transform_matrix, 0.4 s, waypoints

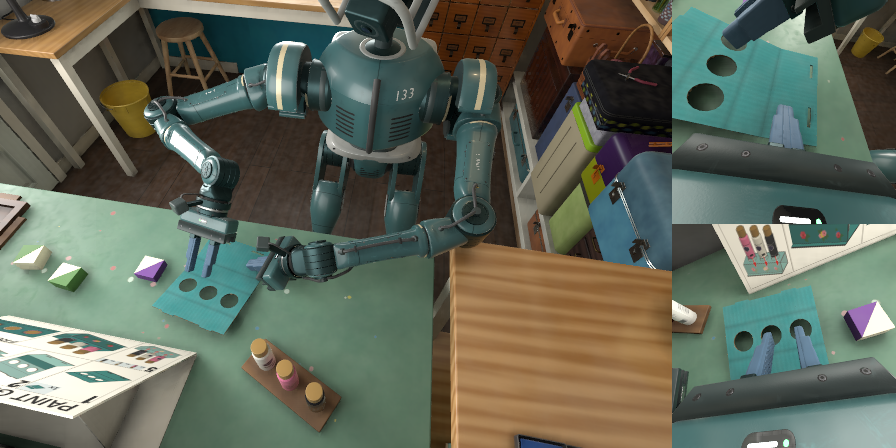R 492 -318 63, 74 -13 -66, -18 -98 -1, 30. L 440 -222 18, -14 -79 -59, -98 19 -2, 0. Base. Camera 807 27 725, -59 -9 -81, -17 99 1
right matrix: 0.647 -0.184 0.740 0.492 -0.125 -0.983 -0.135 -0.318 0.752 -0.005 -0.659 0.063; gripper: 0.030
left matrix: -0.123 -0.982 -0.142 0.440 -0.578 0.187 -0.794 -0.222 0.807 -0.015 -0.590 0.018; gripper: 0.000
base: 0.000 0.000 0.000

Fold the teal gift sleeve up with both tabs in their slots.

right matrix: 0.694 0.048 0.719 0.504 0.055 -0.998 0.014 -0.317 0.718 0.029 -0.695 0.076; gripper: 0.000
left matrix: -0.123 -0.981 -0.148 0.440 -0.602 0.193 -0.775 -0.221 0.789 -0.006 -0.614 0.004
